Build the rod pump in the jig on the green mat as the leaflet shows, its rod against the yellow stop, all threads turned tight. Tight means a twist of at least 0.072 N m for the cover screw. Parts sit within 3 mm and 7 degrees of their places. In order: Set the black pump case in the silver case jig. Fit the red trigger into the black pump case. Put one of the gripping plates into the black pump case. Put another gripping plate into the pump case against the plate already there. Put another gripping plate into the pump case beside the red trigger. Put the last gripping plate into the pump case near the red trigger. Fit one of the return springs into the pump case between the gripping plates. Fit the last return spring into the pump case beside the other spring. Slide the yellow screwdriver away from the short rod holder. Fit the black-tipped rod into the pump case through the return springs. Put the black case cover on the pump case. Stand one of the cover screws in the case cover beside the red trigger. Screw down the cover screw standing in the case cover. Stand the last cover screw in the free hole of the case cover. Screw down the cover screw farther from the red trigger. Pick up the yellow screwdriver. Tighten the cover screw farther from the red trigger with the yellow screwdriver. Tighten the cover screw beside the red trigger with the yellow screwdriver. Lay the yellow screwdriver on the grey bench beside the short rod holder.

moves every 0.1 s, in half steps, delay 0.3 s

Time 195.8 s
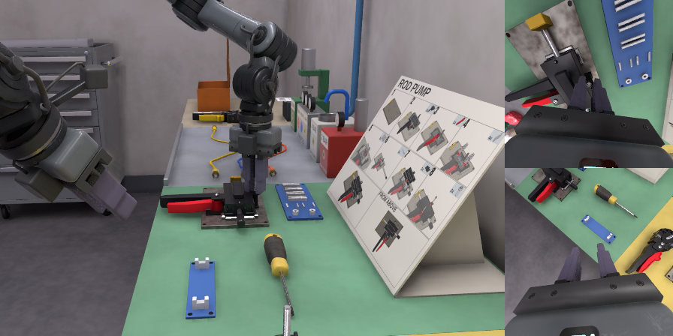C518 R460562387537577553582500442032e418448309 L503592480500600500597500474015e469501541

L500500500500396500500e503498500
L500500500500396500500e503498500
L500498500500396500500e500500500
L500500500500396500500e497502500
L500500500500396500500e497502500
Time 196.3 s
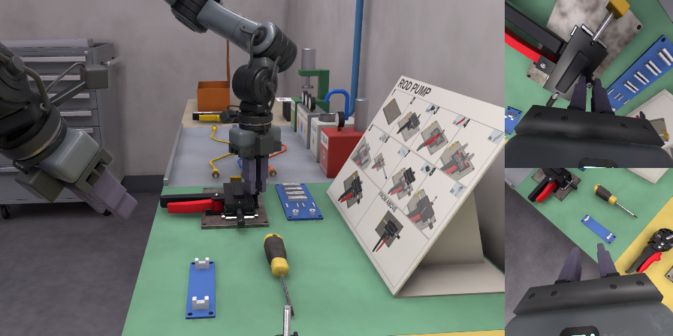C518 R460562387537577553582500442032e418448309 L503592480500600500574500567015e470501541

L500500500500396500500
L500500500500396500500
L499502499500410500500
L500500500500450500500
hold
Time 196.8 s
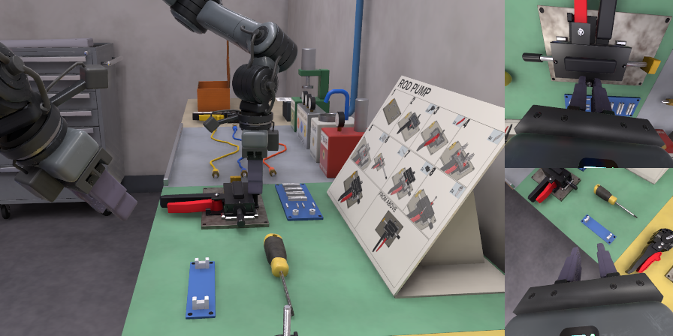C518 R460562387537577553582500442032e418448309 L503592480500600500484500599015e467504540

L501500501500498500500
hold
L499500499500500500485
hold
hold
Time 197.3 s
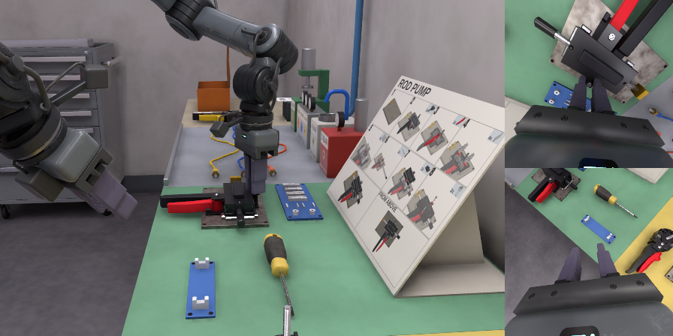C518 R460562387537577553582500442032e418448309 L503592480500600500453500588015e466505540

L500500500
L500500500500514500500
L500500500500554500500e513484507
L500500500500588500500
L500502500500600500500
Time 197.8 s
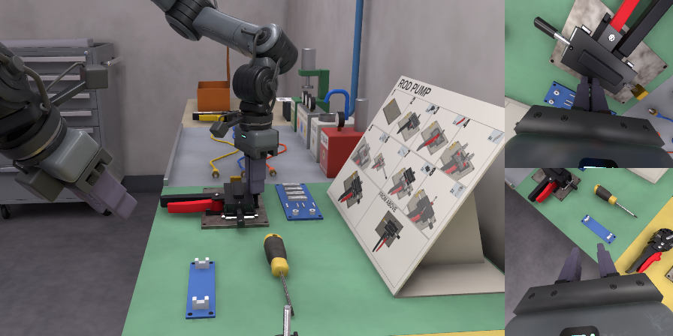C518 R460562387537577553582500442032e418448309 L503592480500600500455500589008e466505540

L500502500500604500500
L500502500500604500500e520472502
L500502500500604500500
L500502500500604500500
L500502500500604500500
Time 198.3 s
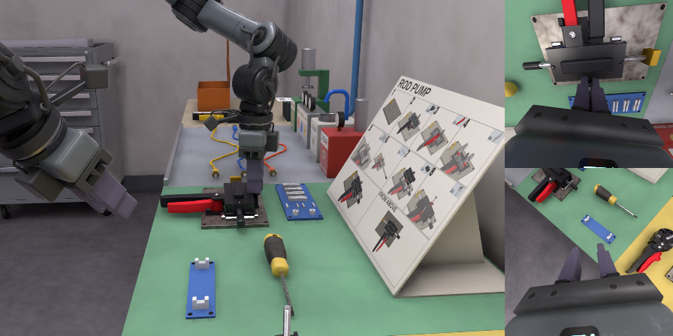C518 R460562387537577553582500442032e418448309 L503592480500600500537500593008e471499541

L500502500500604500500
L499502499500602500500e520470494
L499502499500604500500
L499500499500604500500
L499500499500604500500
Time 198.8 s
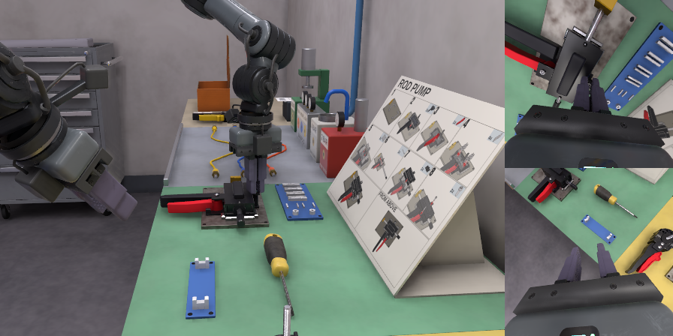C518 R460562387537577553582500442032e418448309 L503592480500600500598500519008e476491541

L499500499500604500500
L499500499500604500500e521466487
L499500499500602500500
L499500499500604500500
L499500499500604500500
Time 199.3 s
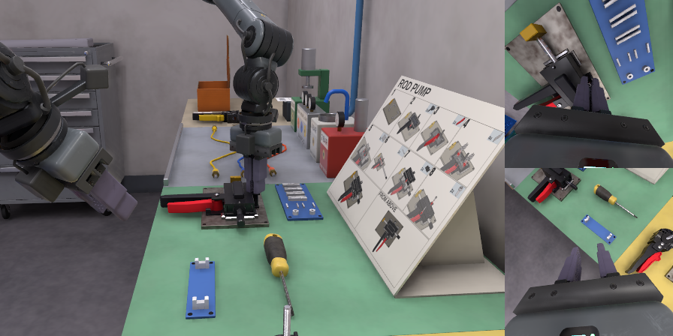C518 R460562387537577553582500442032e418448309 L503592480500600500570500428008e481483538

L499500499500604500500
L499500499500604500500
L497500500500604500500e510478487
L497500500500602500500e504488496
L497500500500602500500e503494497
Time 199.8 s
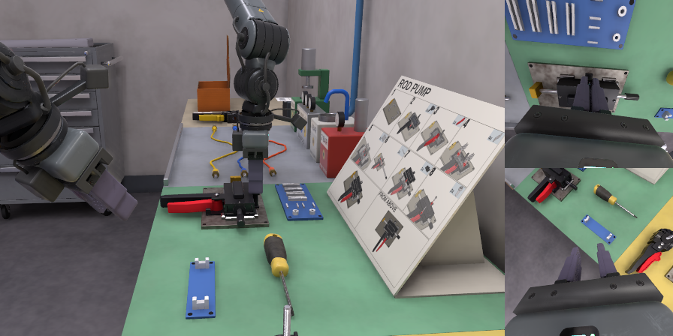C518 R460562387537577553582500442032e418448309 L503592480500600500478500402008e486475534

L500500500500604500500e501498499
L500500500500604500500e499504501
L500500500500604500500e499504501
L500500500500604500500e500498500
L500500500500604500500e500500500
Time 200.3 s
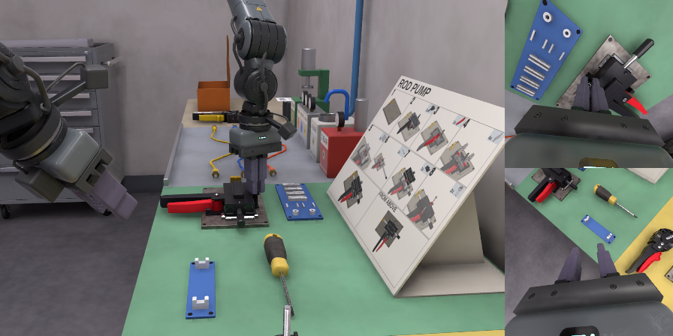C518 R460562387537577553582500442032e418448309 L503592480500600500406500465008e486473533

L500500500500604500500
L500500500500604500500
L500500500500604500500
L500500500500590500500
L500500500500550500500
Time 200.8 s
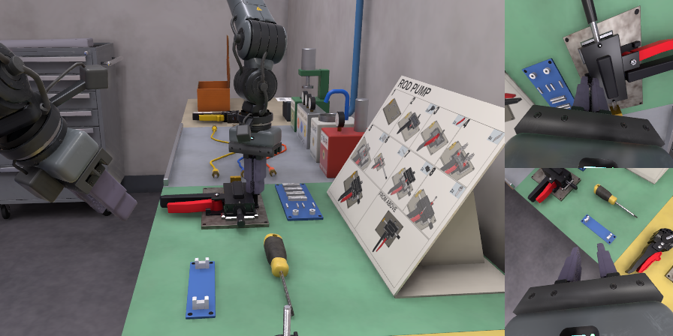C518 R460562387537577553582500442032e418448309 L503592480500600500420500559008e487470531

hold
hold
L500500500500500500510
L500500500500500500507
hold
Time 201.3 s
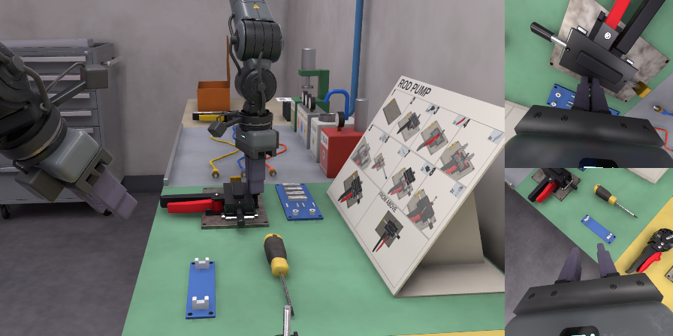C518 R460562387537577553582500442032e418448309 L503592480500600500460500592008e489467527

hold
L500500500500498500500
L500500500500468500500
L500500500500426500500
L500500500500402500500
L500500500500398500500
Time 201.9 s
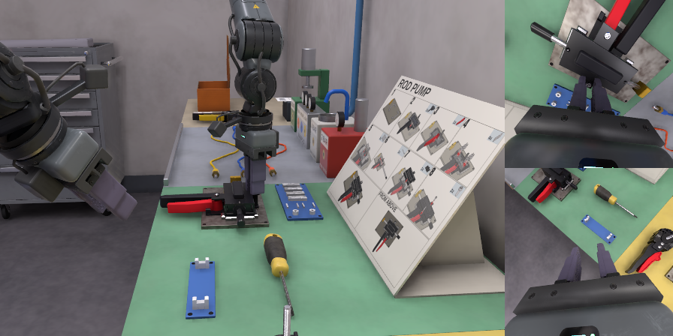C518 R460562387537577553582500442032e418448309 L503592480500600500457500590015e488468528

L500500500500398500500
L500500500500396500500
L500500500500396500500
L500502500500396500500
L500502500500396500500
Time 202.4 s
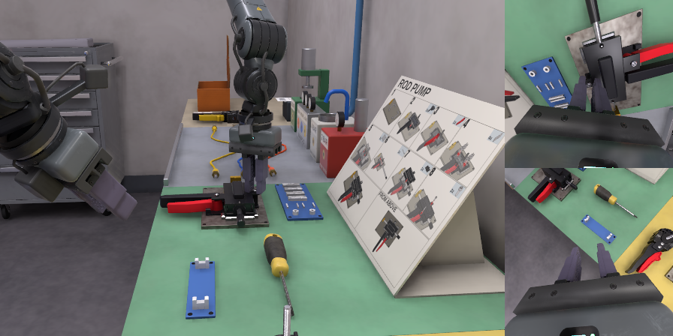C518 R460562387537577553582500442032e418448309 L503592480500600500402500519015e485477535

L500500500500398500500
L500500500500398500500
L500500500500396500500
L500500500500396500500
L500500500500396500500
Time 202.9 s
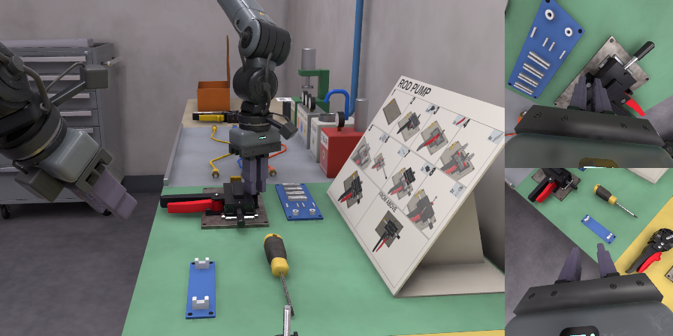C518 R460562387537577553582500442032e418448309 L503592480500600500430500429015e480486539

L500500500500396500500
L500500500500396500500
L500500500500396500500
L500502500500398500500
L500502500500398500500
